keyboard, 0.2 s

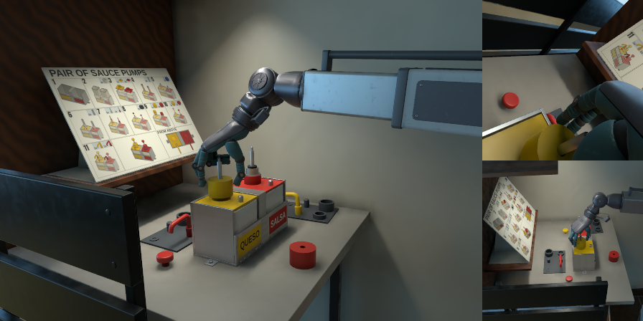R -54 222 801, 0 100 2, -100 0 5, 61, tips 15 10 122, 24 86 122, 6 86 123, -9 32 79, -18 32 70. Base. Camera 388, -1 22 98, 100 3 0

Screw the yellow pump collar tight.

> f1 s1 q2
